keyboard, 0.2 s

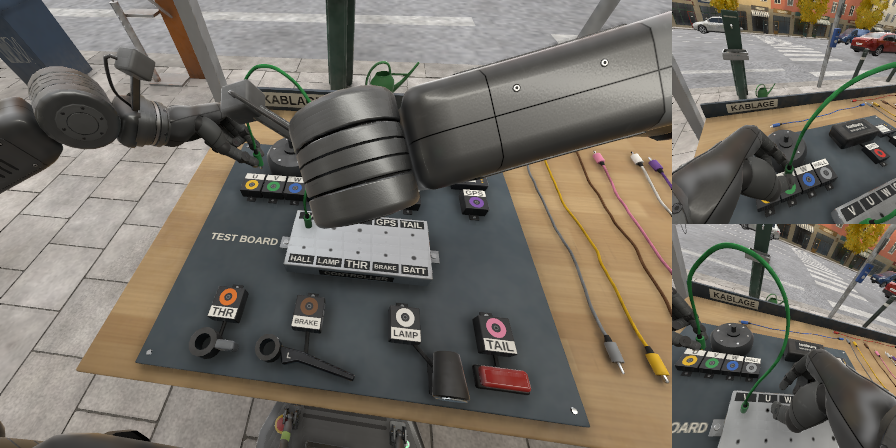R -5 295 254, -26 96 15, 46 -1 89, 9, tips 15 30 124, 15 64 126, 7 43 73, -10 40 66, -21 39 59. L -150 304 361, 63 77 -10, -16 0 -99, 0, tips 14 -36 125, 16 -59 126, 7 -44 66, -10 -42 59, -22 -41 53. Base. Camera 419, -1 82 57, 100 2 0

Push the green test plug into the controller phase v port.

R> d29 r6 w28 i4 q4 j8 x5 L> d7 f18 q1 x1
